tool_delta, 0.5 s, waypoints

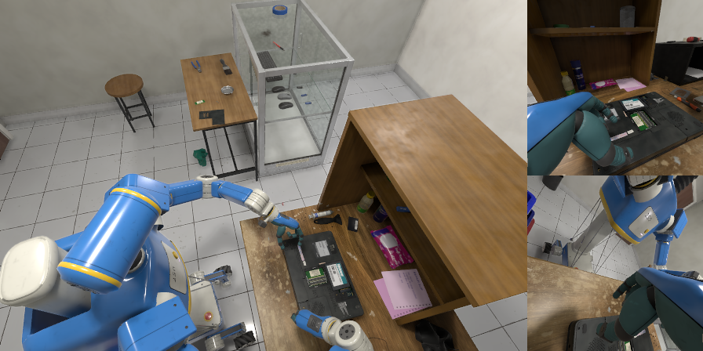R 142 944 112, 8 98 16, -89 0 46, 34, tips 15 13 124, 15 81 126, 6 43 74. L 112 952 374, 13 79 -60, -98 0 -21, 34, tips 15 -14 124, 15 -81 125, 6 -44 74. Base. Camera 1109, 1 80 59, 100 -1 0

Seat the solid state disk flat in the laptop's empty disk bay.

R500500500500500500499t500500500i500500500m500500500 L500485507500500500493t500496500i500505500m500500501 B500500500
